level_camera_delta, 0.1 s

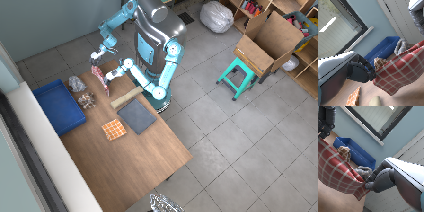R -295 1356 1063, -22 95 -21, -78 -30 -55, 0, tips 12 34 125, 18 48 124, 4 50 125. L -181 1348 906, -27 95 -13, 78 30 55, 0, tips 15 -47 123, 20 -60 125, 4 -43 121. Base. Camera 1505, 12 87 48, 99 -13 0

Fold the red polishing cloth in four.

R491506493496500502500t506526490i502488494m501493496 L491501494499500504500t503478489i500515495m500501500
